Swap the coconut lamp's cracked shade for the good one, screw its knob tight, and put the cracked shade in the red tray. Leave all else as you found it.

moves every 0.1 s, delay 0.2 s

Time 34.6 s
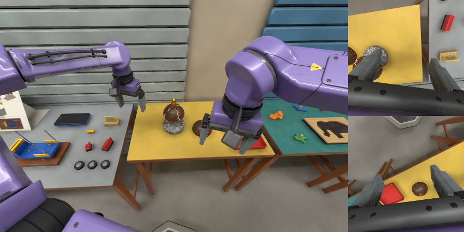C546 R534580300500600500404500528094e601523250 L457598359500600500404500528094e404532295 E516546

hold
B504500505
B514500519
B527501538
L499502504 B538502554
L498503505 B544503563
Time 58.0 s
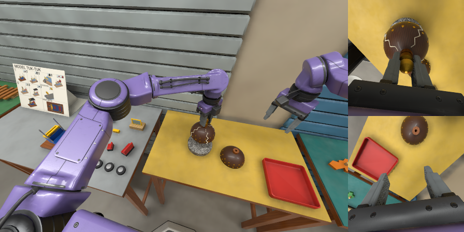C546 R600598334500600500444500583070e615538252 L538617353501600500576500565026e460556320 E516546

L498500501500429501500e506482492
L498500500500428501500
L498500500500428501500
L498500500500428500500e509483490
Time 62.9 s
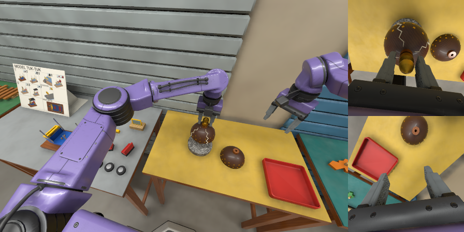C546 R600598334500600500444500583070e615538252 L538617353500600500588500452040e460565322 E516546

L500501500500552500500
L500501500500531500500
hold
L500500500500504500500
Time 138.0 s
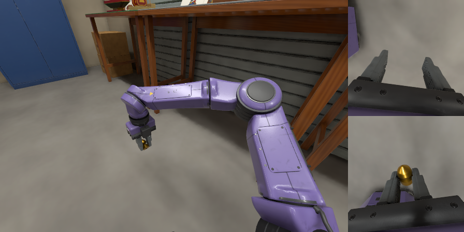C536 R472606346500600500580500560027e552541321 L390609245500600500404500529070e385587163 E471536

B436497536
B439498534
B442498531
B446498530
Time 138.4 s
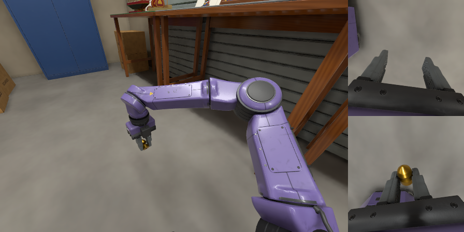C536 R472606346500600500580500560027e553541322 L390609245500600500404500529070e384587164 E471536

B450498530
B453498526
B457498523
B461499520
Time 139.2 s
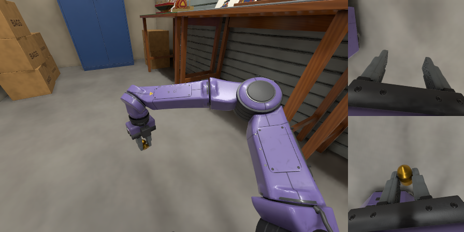C536 R472606346500600500580500559027e552541323 L390609245500600500404500529070e383587166 E471536

B485499506
B490499504
B494499503
hold
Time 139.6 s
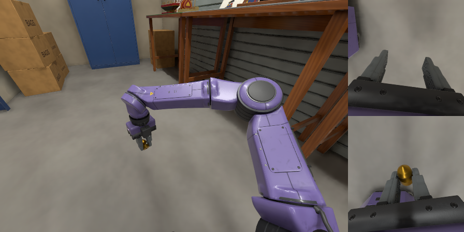C536 R472606346500600500580500559027e553541323 L390609245500600500404500529070e382587168 E471536

hold
hold
hold
R500499500 L500499500 B500500500
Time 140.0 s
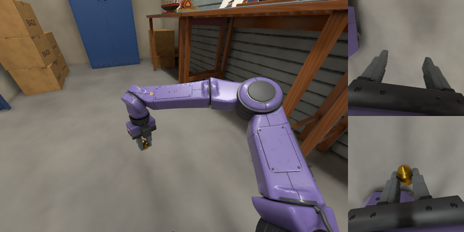C536 R472606346500600500580500559027e553541324 L390609245500600500404500529070e382587168 E471536

R500497500 L500497500
R500493500e500493500 L500493500e500493500
R500488500e500488500 L500489500e500489500
R500484500e500483500 L500485500e500484499
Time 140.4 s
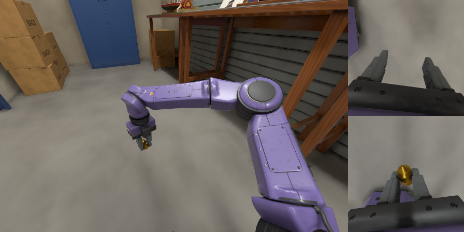C536 R472606346500600500580500559027e553540324 L390609245500600500404500529070e382587168 E471536

R500481500e500481500 L500481500e500481499
R500477500e500478500 L500477500e500478500
R500472500e500475500 L500473500e500474500
R500469500e500472499 L500469500e499472501
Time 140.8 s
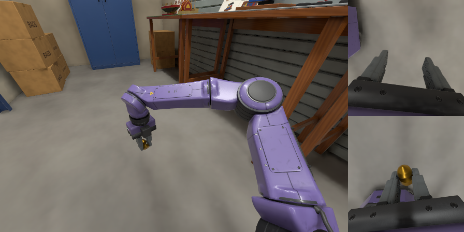C536 R472606346500600500580500559027e553539324 L390609245500600500404500529070e382586168 E471536

R500468500e500471499 L500469500e499471501
R500470500e500471499 L500470500e500471501
R500471500e500472500 L500471500e500472500
R500472500e500472500 L500472500e500472500
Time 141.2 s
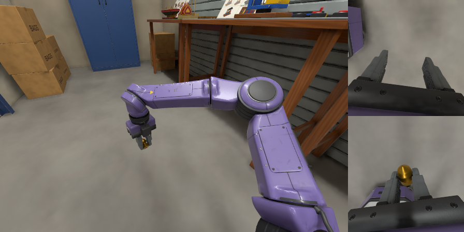C536 R472605346500600500580500559027e553540323 L390608245500600500404500529070e382586169 E471536

R500471500e500472500 L500471500e500472500
R500471500e500472500 L500472500e500472500
R500471500e500472500 L500472500e500472500
R500471500e500472500 L500472500e500472500
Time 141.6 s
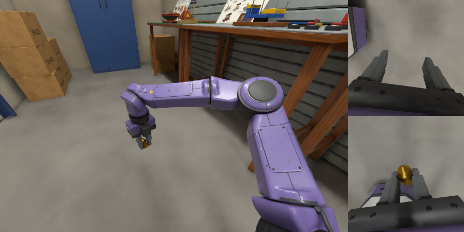C536 R472605345500600500580500559027e553540323 L390607245500600500404500529070e381586169 E471536

R500473500e500472500 L500473500e500473499
R500472500e500472500 L500472499e500472500
R501473500e500472500 L501473499e500473499
R500472500e500472500 L501472500e500472500
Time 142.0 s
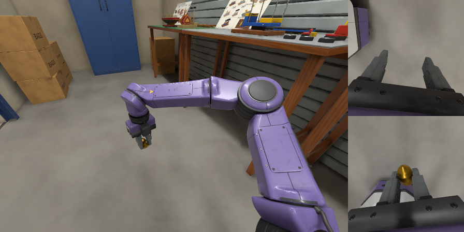C536 R472605346500600500580500559027e553539323 L390607245500600500404500529070e381585169 E471536

R500472500e500472500 L500473500e500473500
R500471500e500472500 L500471500e500472500
R500472500e500472500 L500472500e500472500
R500471500e500472500 L500471500e500471500
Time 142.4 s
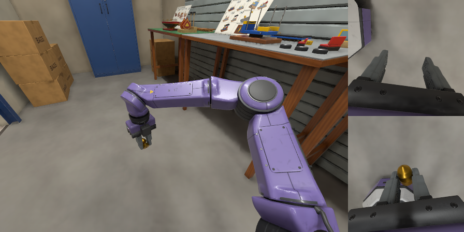C536 R472605346500600500580500559027e553539323 L390608245500600500404500529070e382585169 E471536

R500472500e500472500 L500472500e500472500
R500473500e500472500 L500473500e500473500
R500472500e500472500 L500472500e500473500
R500471500e500472500 L500471500e500472500
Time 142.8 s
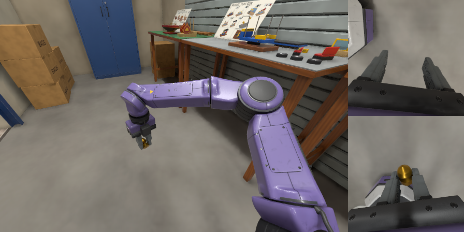C536 R472605346500600500580500559027e553540323 L390607245500600500404500529070e382586169 E471536

R500471500e500472500 L500472500e500472500
R500471500e500472500 L500472500e500472500
R501471500e500472500 L500472500e500472500
R500473500e500472500 L500473500e500473499
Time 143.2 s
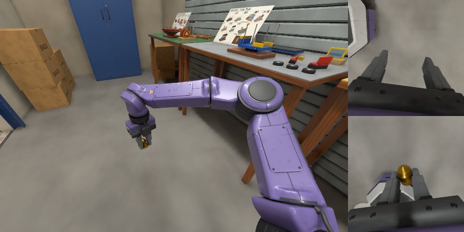C536 R472605346500600500580500560027e553540323 L390607245500600500404500529070e381586169 E471536

R500471500e500472500 L500472500e500472500
R500472500e500472500 L500472500e500472500
R500472500e500472500 L500472500e500472500
R501472500e500472500 L500472500e500472500
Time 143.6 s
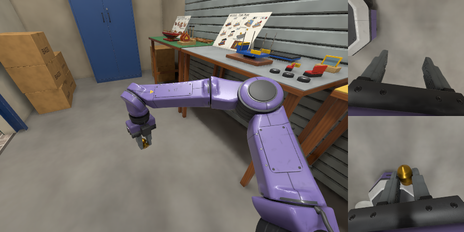C536 R472605346500600500580500559027e553539323 L390608245500600500404500529070e382585169 E471536

R500472500e500472500 L500472500e500472500
R500472500e500472500 L500472500e500472500
R500471500e500472500 L501472500e500472500
R500472500e500472500 L500473500e500473499
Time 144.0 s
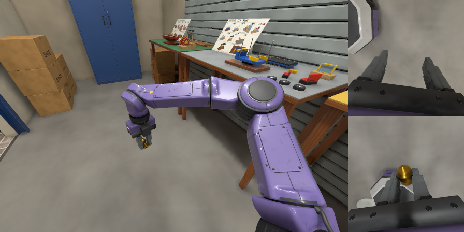C536 R472605346500600500580500559027e553539323 L390607245500600500404500529070e381585169 E471536

R500471500e500472500 L500472500e500472500
R500472500e500472500 L500473499e500473499
R500474499e500473500 L500474499e501474499
R500478499e500475501 L501478500e501476499
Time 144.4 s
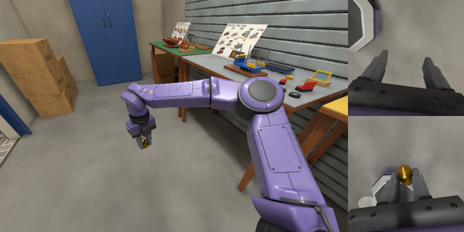C536 R472605346500600500580500559027e553539323 L390608245500600500404500529070e382585169 E471536

R500482500e500478501 L500481500e501479499
R500486500e500483501 L500486500e501484499
R500490500 L500490500
hold
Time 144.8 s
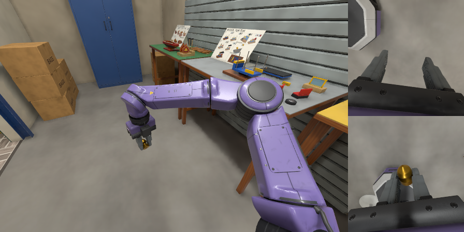C536 R472606346500600500580500560027e552540324 L390609245500600500404500529070e382587168 E471536

hold
hold
hold
R500498500
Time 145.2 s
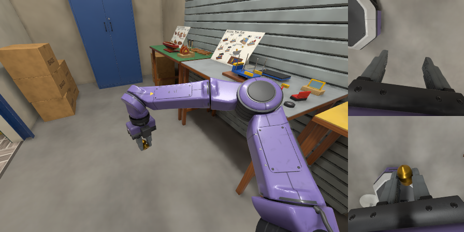C536 R472606345500600500580500559027e553540324 L390609245500600500404500529070e382587168 E471536

R501496500e500496500 L500496500e500496500
R501492500e500492500 L500492500e500492500
R501487500e500487500 L500487500e500487500
R500482500e500483500 L501483500e500483500
R500478500e500479500 L500479500e500479500
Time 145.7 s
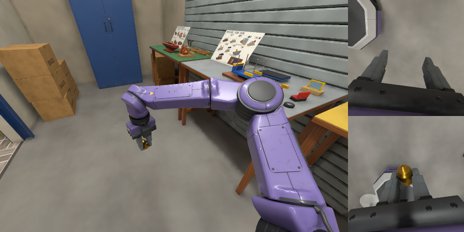C536 R472606346500600500580500559027e553540324 L390609245500600500404500529070e382587168 E471536

R500474500e500475500 L500474500e500476500
R500470500e500472499 L500470499e500472500
R500467500e500471499 L500467499e499470501
R500469500e500472499 L501470500e500471500
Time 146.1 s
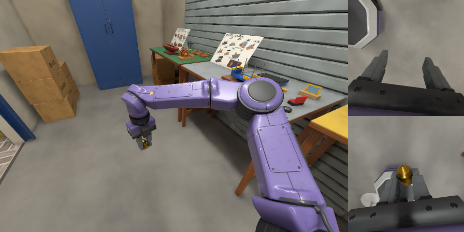C536 R472606346500600500580500559027e553540324 L390608245500600500404500529070e382587168 E471536

R500470500e500472499 L500471500e499472501
R500472500e500473500 L500473500e500473500
R500472500e500473500 L500473500e500473500
R500472500e500473500 L500472500e500473500
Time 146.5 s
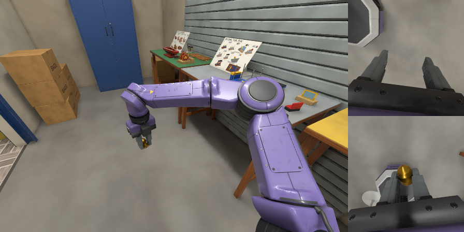C536 R472604346500600500580500559027e553540323 L390607245500600500404500529070e382586169 E471536

R500474500e500473500 L500474500e500474500
R500473500e500473500 L500473500e500473500
R500474500e500473500 L500474500e500474500
R500472500e500473500 L501472500e500473500
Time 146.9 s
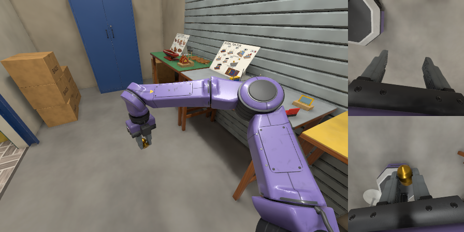C536 R472605346500600500580500559027e553541323 L390607245500600500404500529070e381587169 E471536

R500473500e500473500 L501473500e500473500
R500473500e500473500 L500473500e500473499
R501472500e500473500 L500473500e500473500
R501472499e500473500 L500473500e500473500
